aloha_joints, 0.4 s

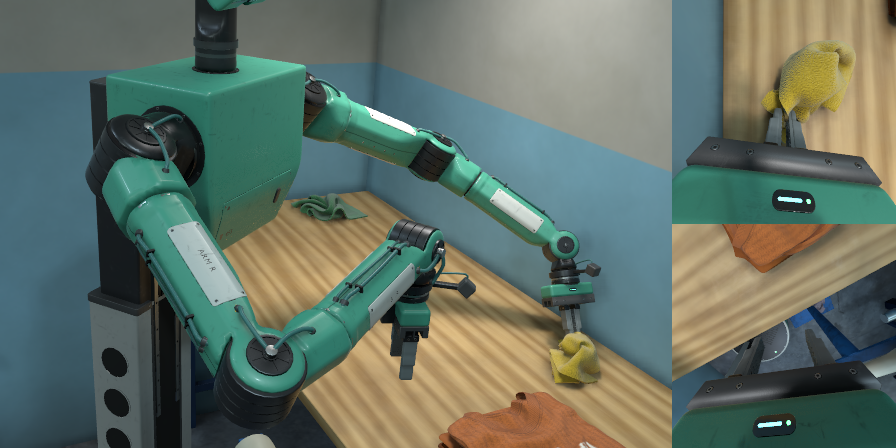R joints 61 26 -75 115 66 -102 49, 461 -53 1019, 0 -1 -100, 55 -84 1, 62. L joints 53 53 -78 49 121 -48 -74, 678 532 839, 36 -39 -85, -74 -67 0, 7. Torso joints 780. Base. Camera 798 -1107 1696, -38 85 -37, 90 43 6
[0.926, 0.933, -1.353, 0.854, 2.105, -0.832, -1.296, 0.07, 1.065, 0.461, -1.318, 2.005, 1.159, -1.776, 0.863, 0.56, 0.780, 0.000, 0.000, 0.000]

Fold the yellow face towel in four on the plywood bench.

[0.968, 0.979, -1.405, 0.946, 2.051, -0.818, -1.179, 0.04, 1.064, 0.462, -1.318, 2.006, 1.157, -1.775, 0.863, 0.56, 0.780, 0.000, 0.000, 0.000]
